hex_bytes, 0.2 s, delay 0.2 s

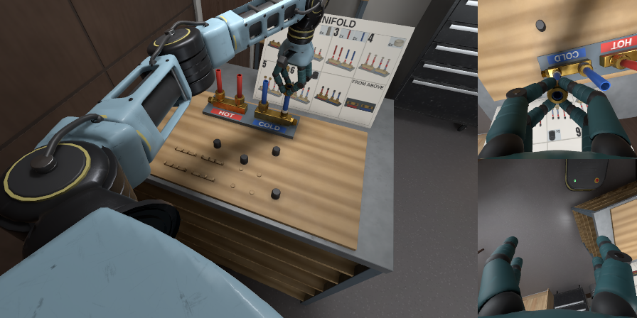R 503 203 -12, 0 100 0, -72 0 69, 112, tips 19 -66 131, 19 66 131, -19 66 131, -19 -66 131. L 141 398 555, -1 100 0, -82 0 58, 2, tips 19 9 130, 19 -9 130, -19 -10 130, -19 10 130. Base. Head 44 53. Camera 563, 0 80 60, 100 0 0

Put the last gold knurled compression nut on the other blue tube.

8008008008008008000008008008008008008008008008008008008007FE7FF90A800800800FFF80582781A8007C18278007C881A80083F826800800800800800
